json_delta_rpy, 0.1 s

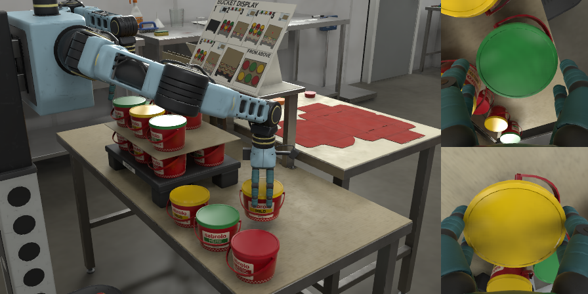R 433 -433 104, 0 0 -100, -65 -76 0, 106, tips 20 -60 132, 19 62 132, -19 62 132, -19 -61 132. L 329 138 267, 0 0 -100, -88 47 0, 108, tips 19 62 133, 19 -62 133, -19 -62 133, -19 62 133. Base. Camera -301 -1279 675, 54 76 -37, 81 -58 -1

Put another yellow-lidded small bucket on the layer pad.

{"right": {"position": {"x": 0.4, "y": 4.5, "z": 23.3}, "rotation": {"roll": 0.1, "pitch": -0.1, "yaw": -2.8}, "grip": 0.82}, "left": {"position": {"x": 13.7, "y": 15.2, "z": 8.3}, "rotation": {"roll": 0.0, "pitch": 0.0, "yaw": 2.6}, "grip": 0.99, "thumb": {"thumb_x": 0.0, "thumb_y": 2.5, "thumb_z": -0.7}, "index": {"index_x": 0.0, "index_y": -1.1, "index_z": -0.1}, "middle": {"middle_x": 0.0, "middle_y": -1.4, "middle_z": -0.2}, "ring": {"ring_x": 0.0, "ring_y": 2.2, "ring_z": -1.0}}}
